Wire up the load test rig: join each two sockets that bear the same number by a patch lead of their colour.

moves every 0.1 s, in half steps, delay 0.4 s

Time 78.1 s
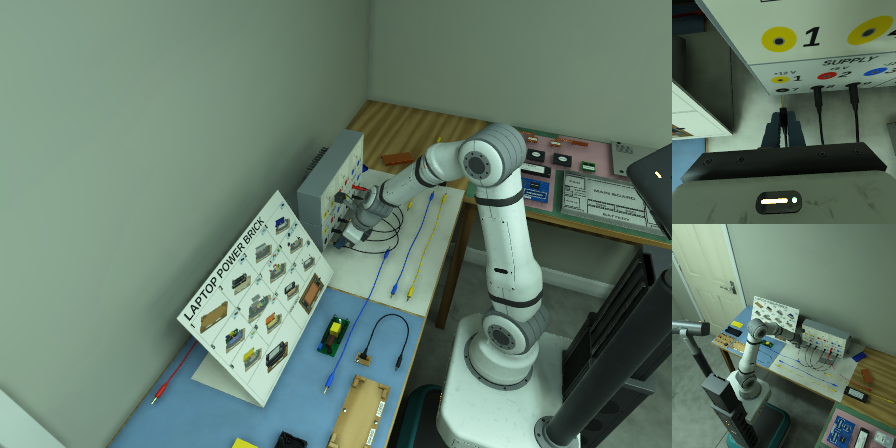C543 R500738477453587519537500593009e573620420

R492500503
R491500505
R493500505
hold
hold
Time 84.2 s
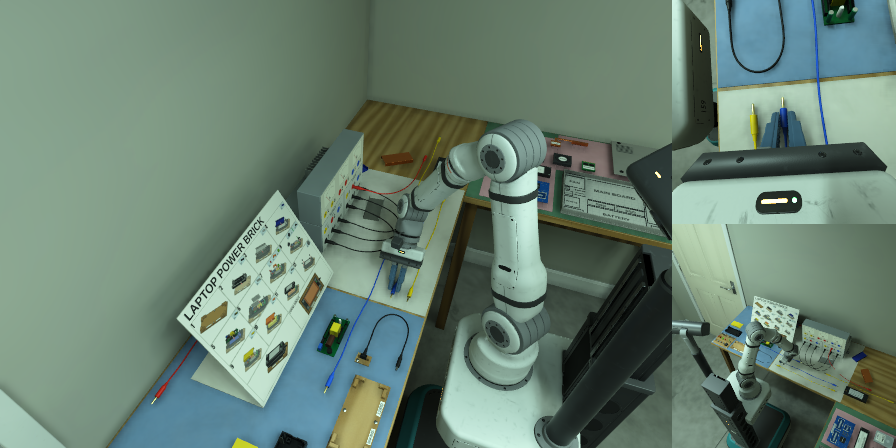C543 R539744439481586453408500538010e581618420

R501466502499502498500
R494444513500510500500
R487432530500522500500
R477444555500542500500
R468466577500558500500
R463480588500566500500
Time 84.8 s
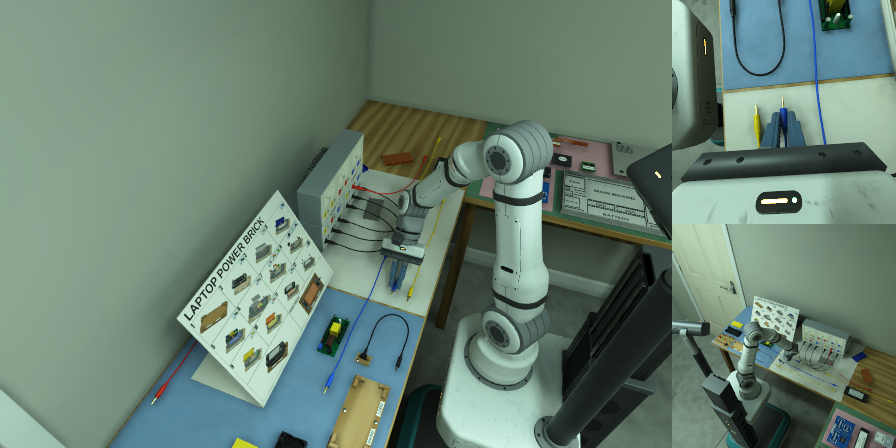C543 R538737440480586454409500541009e584617415

R462484590500568500500
R464484589502568499500
R465484593502568499500
R465482593502568499500
R465482591501568502500
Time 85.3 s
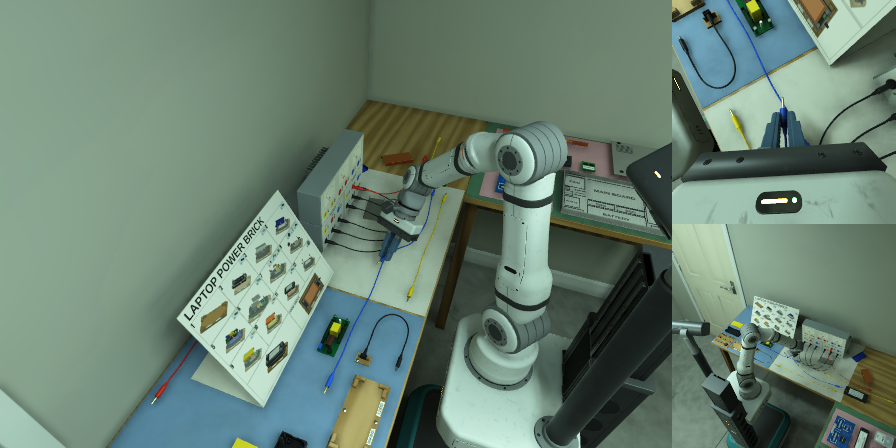C543 R530728459460586469440501580009e587616415

R467482591501568502500
R469484590502568499500
R468488584502562499500
R467498574502554499500
R470520551500534500500
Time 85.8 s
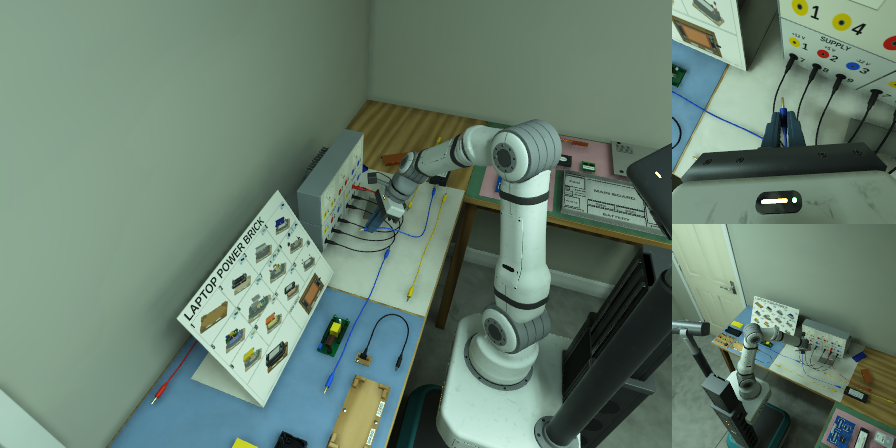C543 R522724481450587496493501600009e586617418

R472536527500514500500
R477532513
R481516507
R491504503
hold
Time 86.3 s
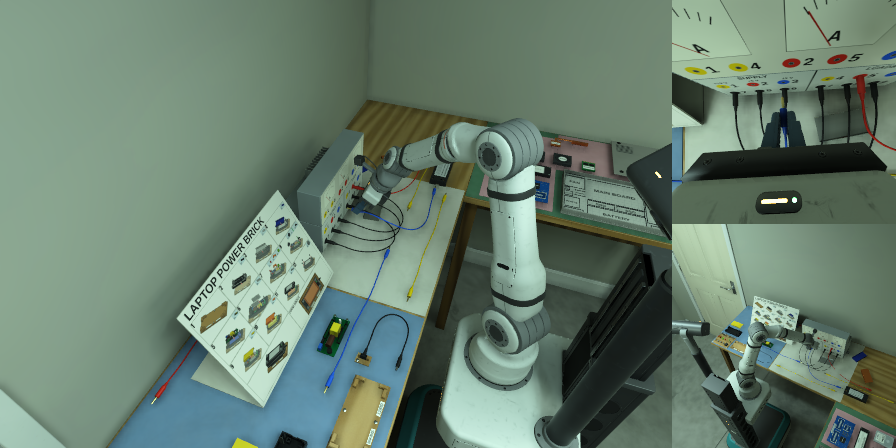C543 R513725499454587518537501593009e581619423

hold
hold
hold
R498500501501502502500
R494498502
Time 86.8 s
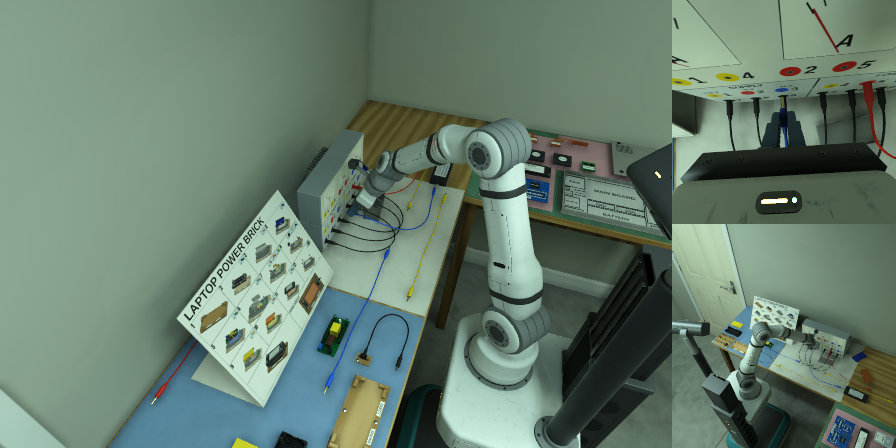C543 R510728501454587518537500593009e578622427

R492498503
R491498505
R489500506
R489500504
R489500504
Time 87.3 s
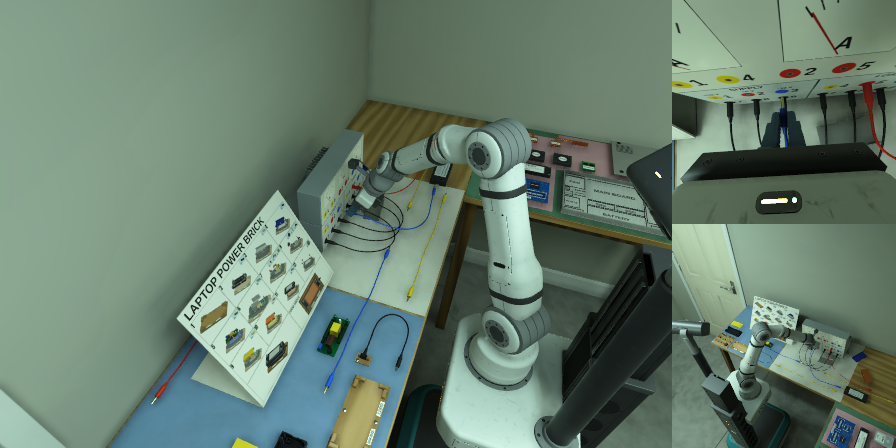C543 R509728501453586519538500592009e578622427

R489498504
R491500503
hold
hold
R488500507
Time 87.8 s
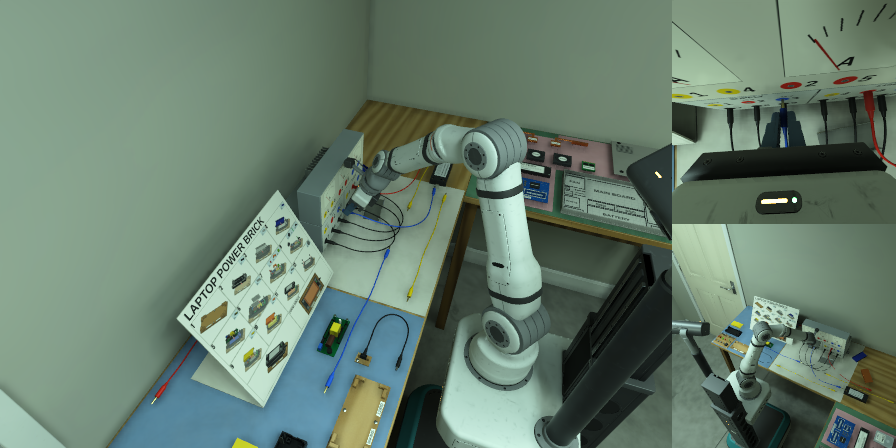C543 R506728502454587518538501593009e576623428

R480500509
R474500511
R474500511
hold
hold
R489498506
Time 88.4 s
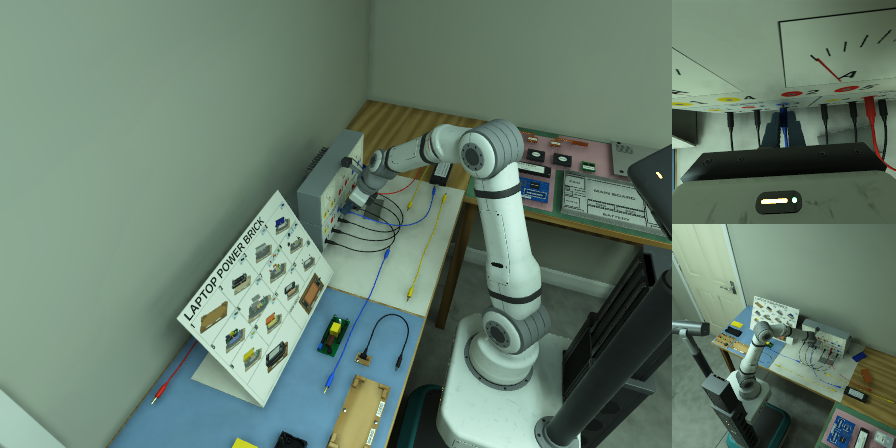C543 R505728503454587518538501593009e575623429

R497498503
hold
hold
R500500500500500500500
hold
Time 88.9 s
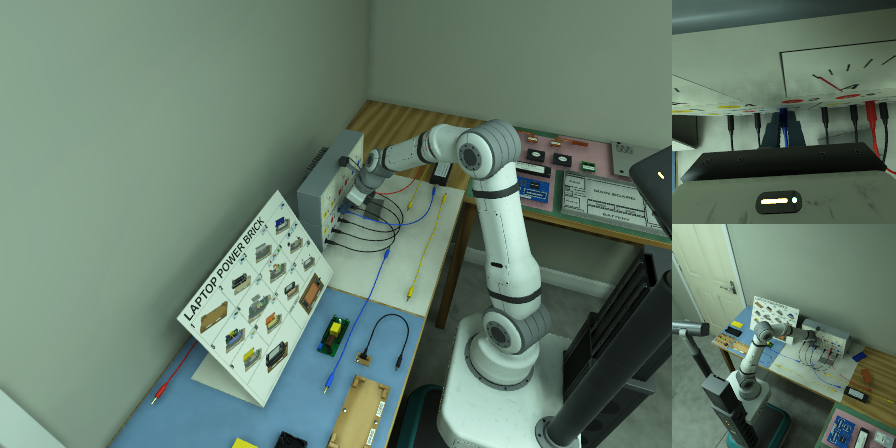C543 R504728503455587518538501593009e574624430

hold
hold
R500500500500500500510
hold
hold
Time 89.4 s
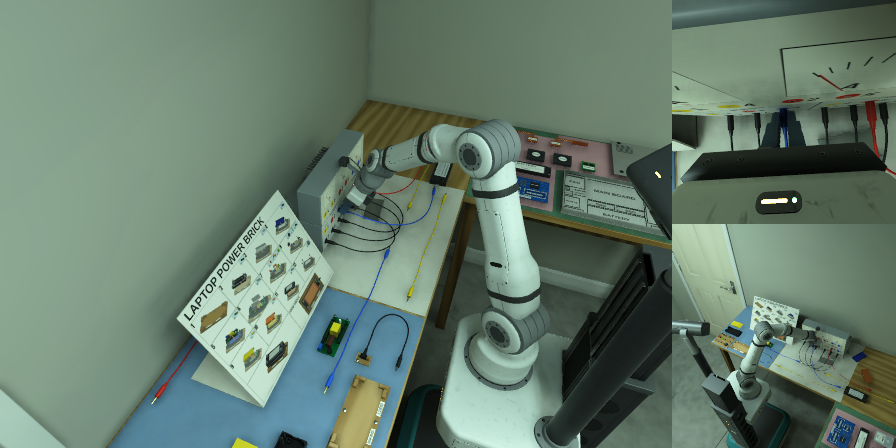C543 R504728503454587518538501593009e574624430

hold
hold
R506488498501502502500
R514474497501502504500
R534458500501508502500
R558452507500518500503
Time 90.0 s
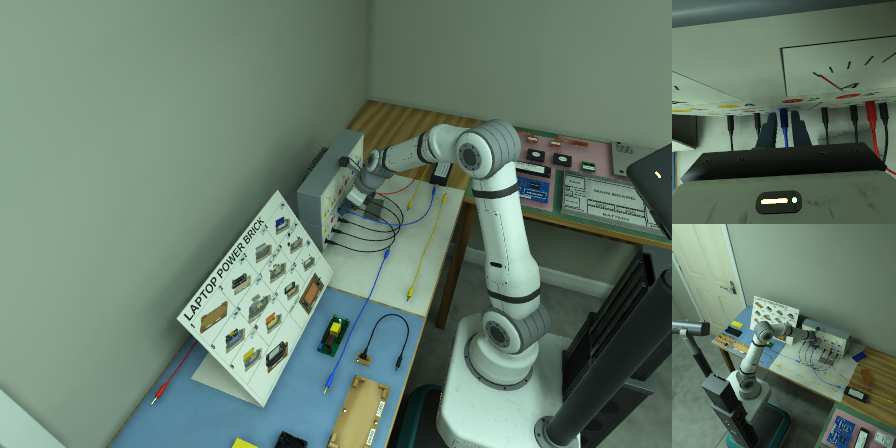C543 R504728503454587518538501593019e574624430

R582468526500534500500
R598492548500550500500
R605510562500560500500
R607512561501562497500
R607512561501562497500
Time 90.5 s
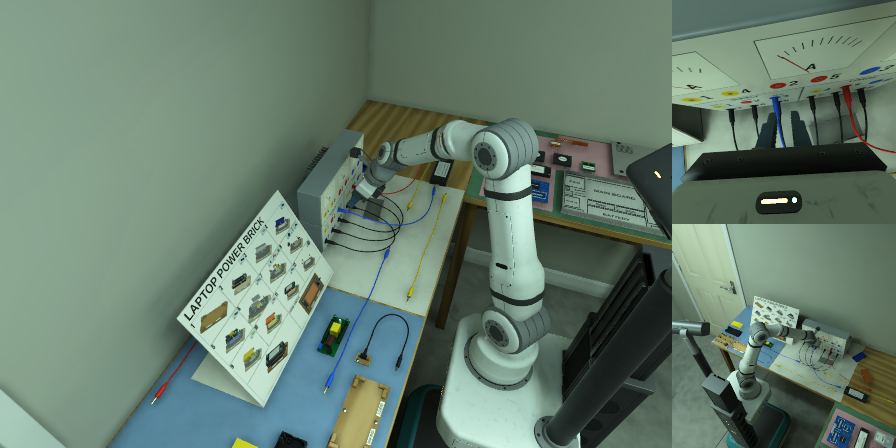C543 R513719504455586523547501588019e580620424

R607512561500562500500
R608514563500564500500
R609512561499564498500
R609512561501562497500
R609512561501562497500
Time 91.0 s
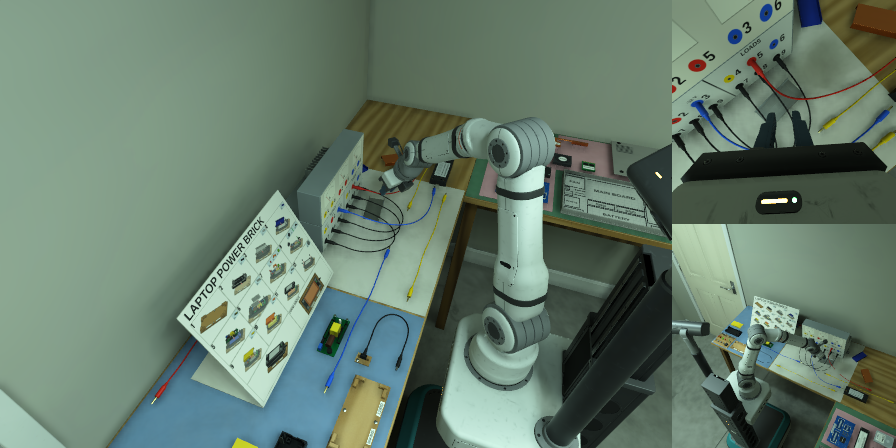C543 R543722522476586544588501547022e587619424

R603516556500560500500
R593522552500554500500
R569534537501540497500
R540548524501524497500
R519550510499512498500
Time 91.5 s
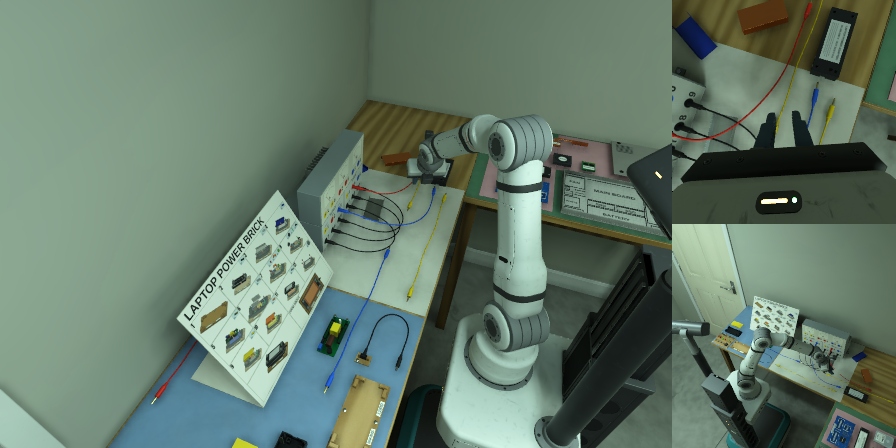C543 R572725537503587550600501492022e589622433

R508542504500504500500
R501524502
R500510500
hold
hold
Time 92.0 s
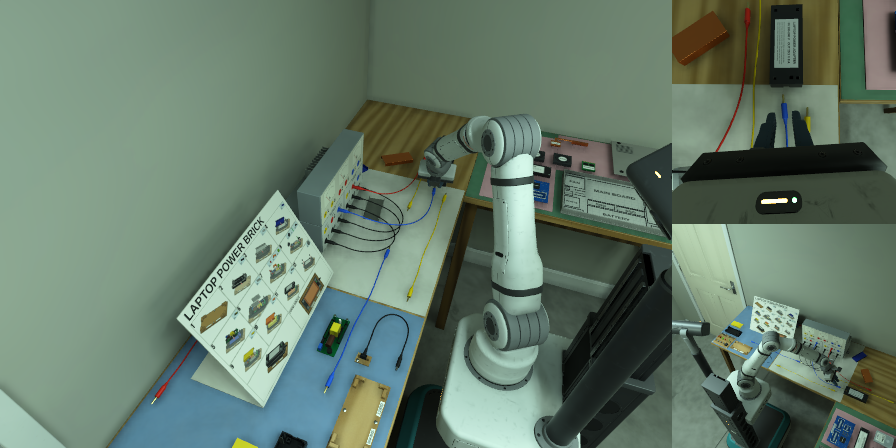C543 R582735543514587548596500472022e589627442

hold
R501510508
R504520516499498498500
R504528516
R503530509500498500500
R501522504
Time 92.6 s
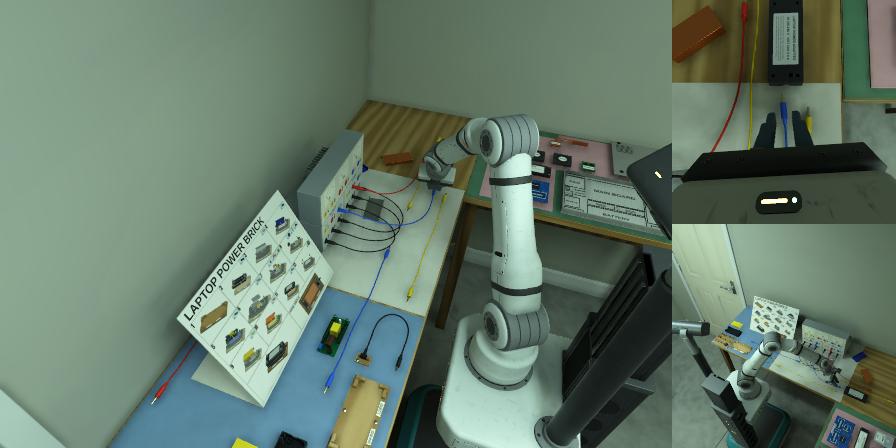C543 R582738543514587548596500472022e589628444

R501512502500500500477
R500502500
hold
hold
hold
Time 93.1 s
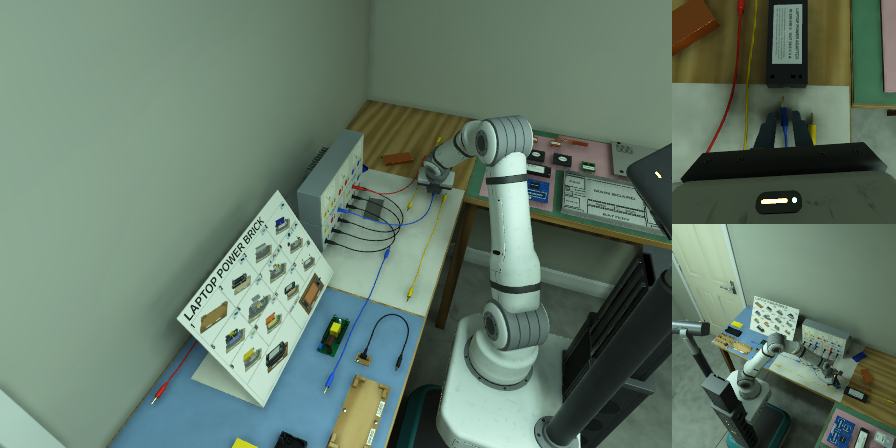C543 R583744546514587548596500473022e589631449

hold
R500498500
R500484500
R498464501500498500500
R495438498500494500500
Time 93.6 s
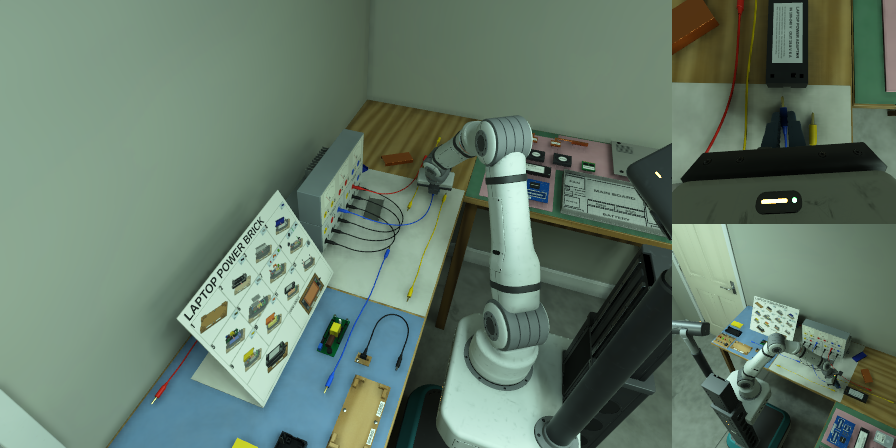C543 R583744546514587548596500473009e589631449

R487418494500486500500
R469400490500470500500
R450394486498452501500
R437398484494442500500
R427410481487438498500
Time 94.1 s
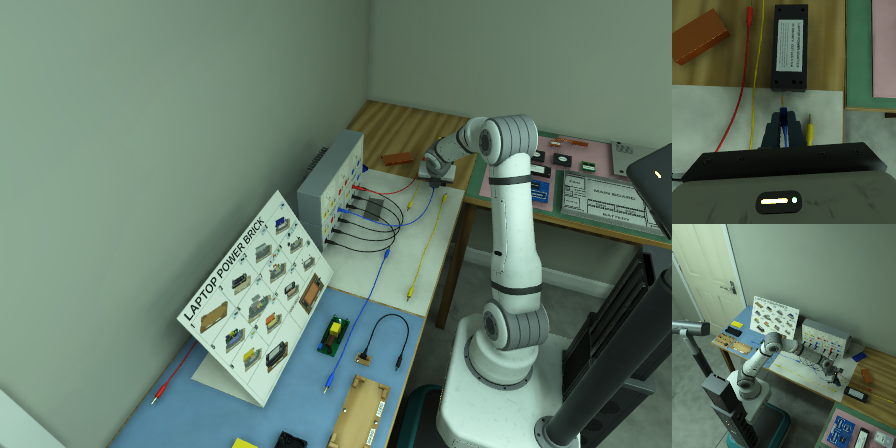C543 R582735546512587548597500476009e589629446

R417436477479436495500
R412464474476436494500
R410484473489436498500
R406494470506434506500
R404496464515432514500
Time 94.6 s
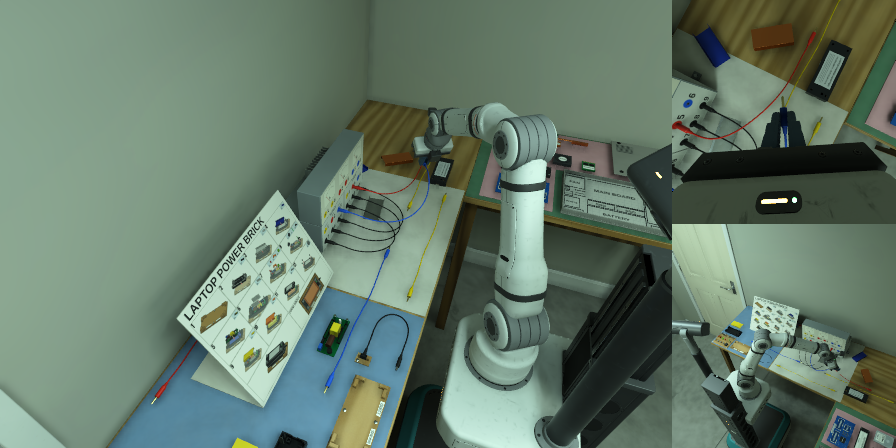C543 R564708541489591541596499528009e591621432

R402498465516432515500
R401504468508436512500
R404510471502442506500
R428528483501462502500
R455544499501482502500
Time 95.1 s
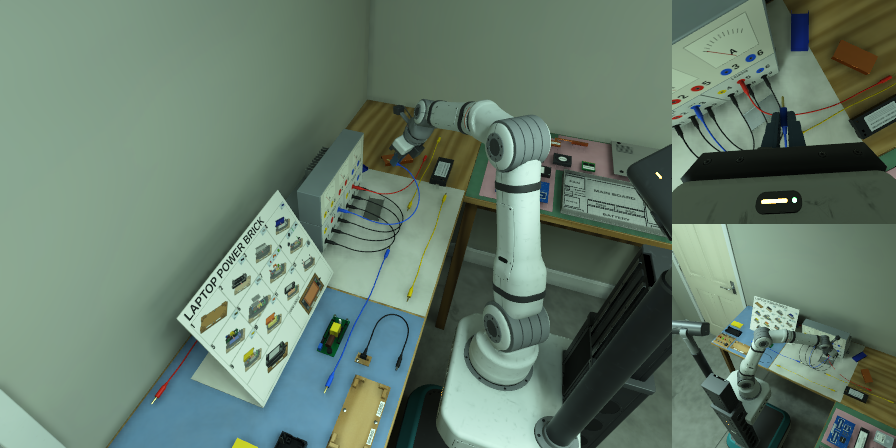C543 R542705533466589531568500574009e588621431

R474536505
R483518506
R491506503
hold
hold
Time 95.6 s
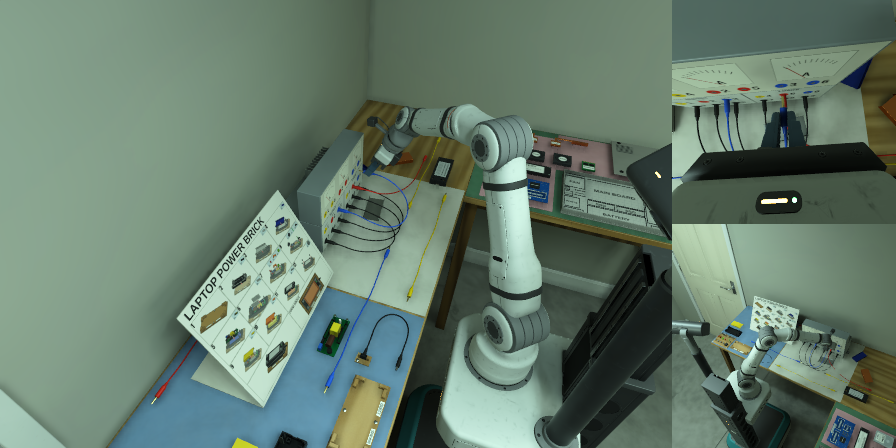C543 R523712529454587519537500593009e583625437

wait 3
R500498500
R496498501
R494498502
R491500503
R491500503
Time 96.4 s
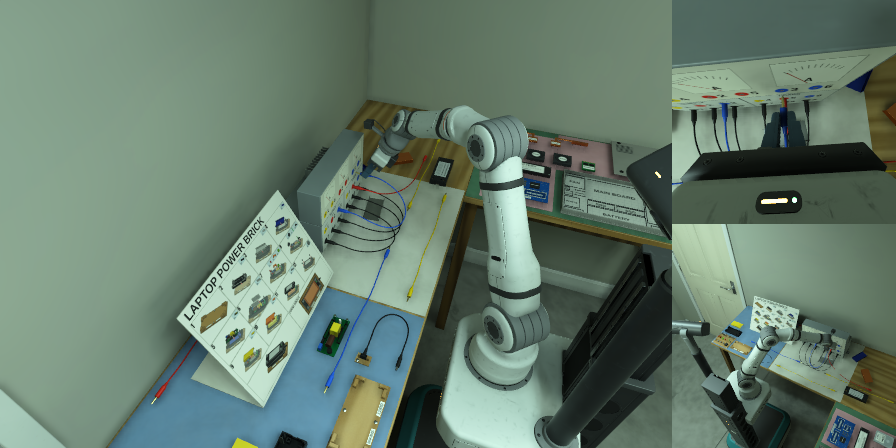C543 R521713529454587519538500593009e581626439

R491500503
R491500503
R491500503
R493500505
hold
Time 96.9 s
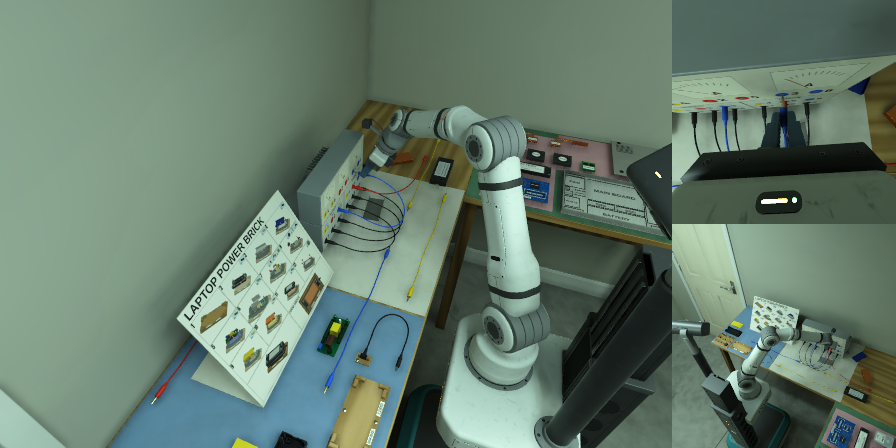C543 R520713530454587519538500593009e580627439

hold
R489500506
R482500509
R476500511
R478500510
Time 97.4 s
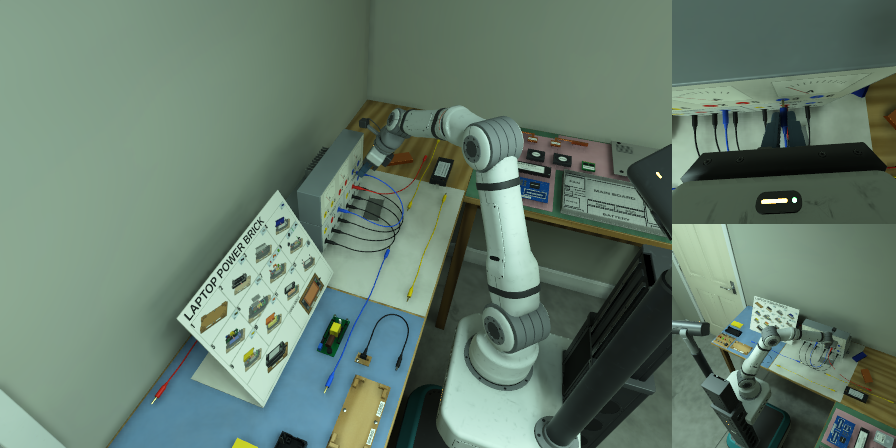C543 R518713530454587518537500593009e579627440

R478500510
hold
R493500505
R499500503
R501500502
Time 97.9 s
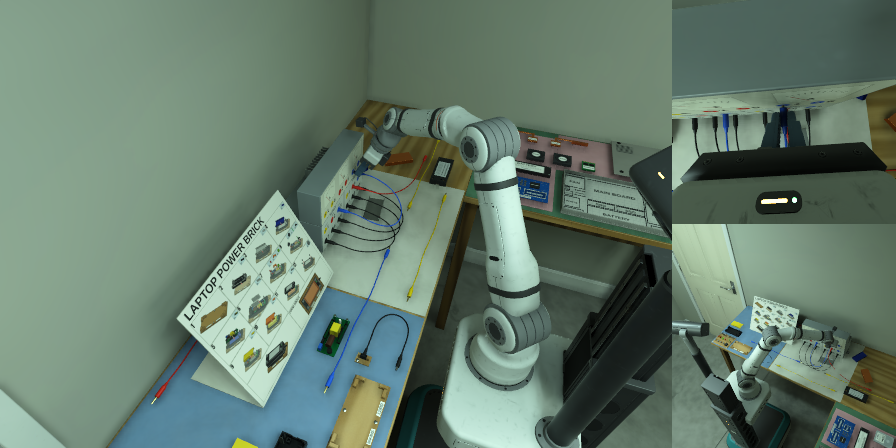C543 R516713531455587518538501593009e578629442

hold
hold
hold
R501498502500502500510
hold
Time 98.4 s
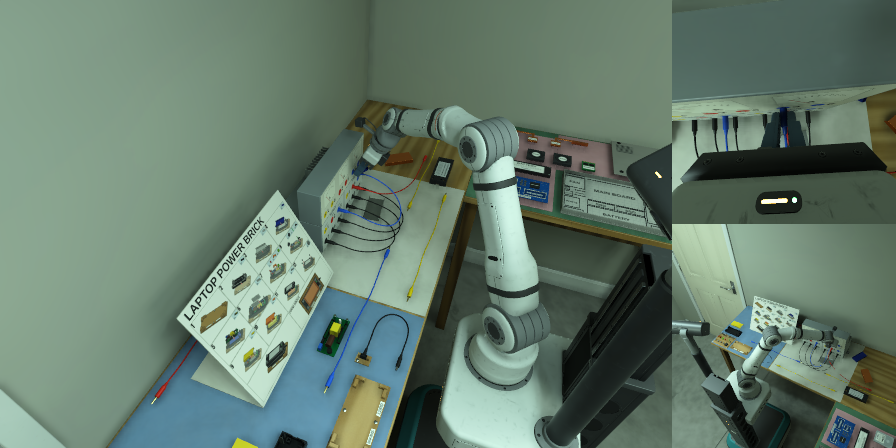C543 R515713532454587518537500593009e578628441

R500500500
hold
R504492499
R511478496
R531462493500506500500
R556452490500516500503
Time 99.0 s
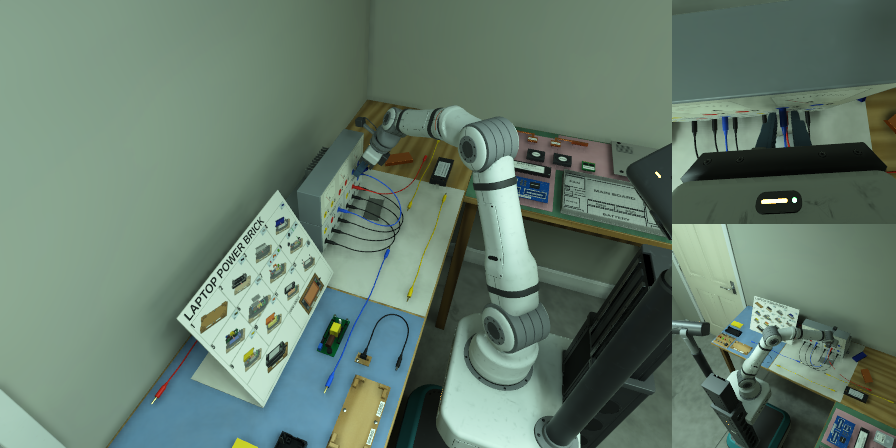C543 R515713532454587519538500592019e578628441

R579462495500534500500
R594486502499552496500
R601510508493562492500
R597520510486564486500
R597528510484564485500
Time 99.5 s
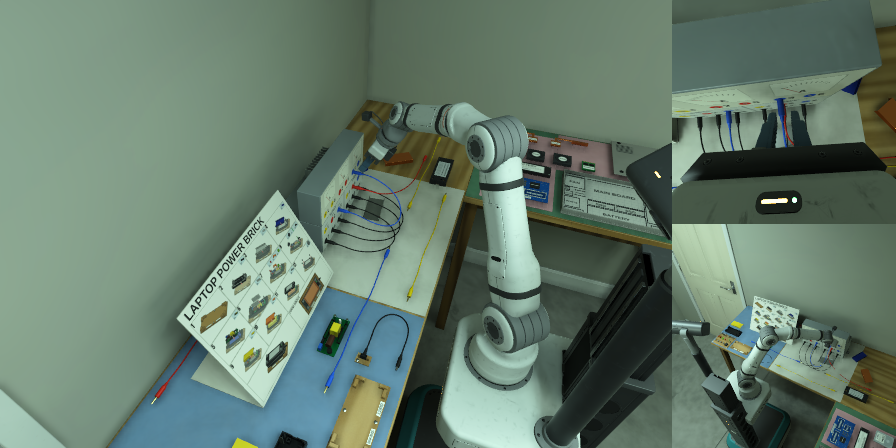C543 R524705530455587523546500589020e584623434

R599532509485566488500
R601538508492566495500
R601540508501566497500
R602544506511568500500
R601544504515568501500
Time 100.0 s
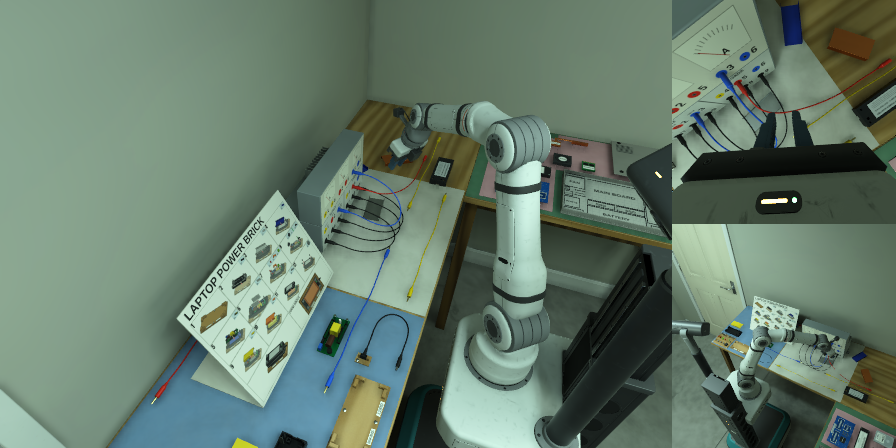C543 R547707532477592533583500556022e588621430

R595546504516564498500
R587550505516558496500
R567554503511544496500
R543558502508528497500
R522554501504516499500
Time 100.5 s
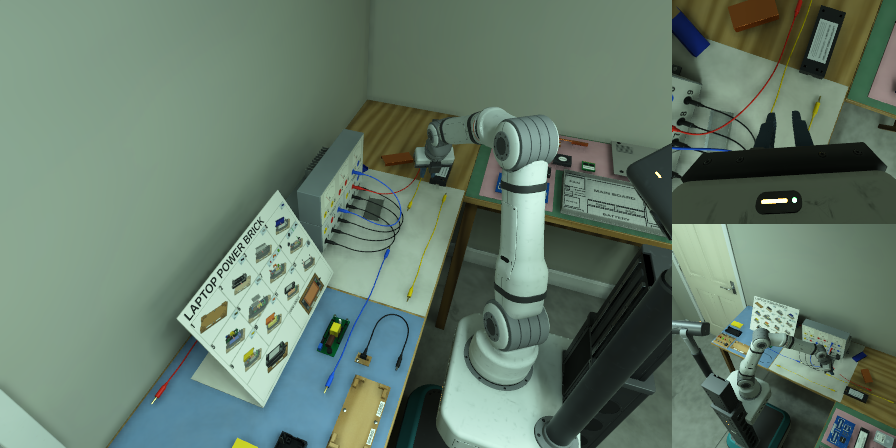C543 R574718534501591542600500497022e592620430

R508546499
R502530499
R500516500
hold
hold
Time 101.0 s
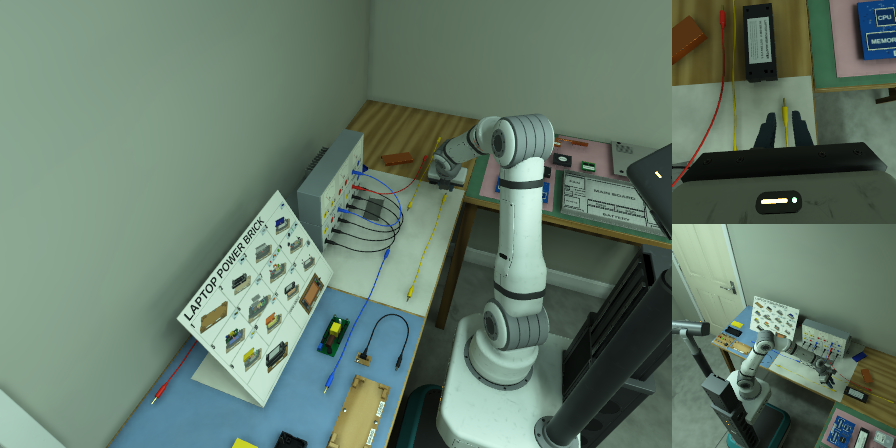C543 R590734535519587546593500462022e592624438

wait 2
R500510506
R502522512
R502532512
R503532508
R501522504
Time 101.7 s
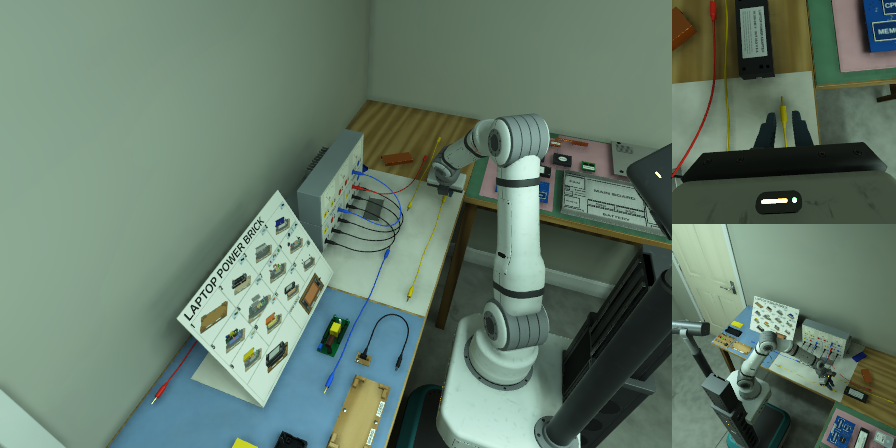C543 R590737535519587546593500462022e592625439

R500512500502500499477
hold
hold
hold
R502502499
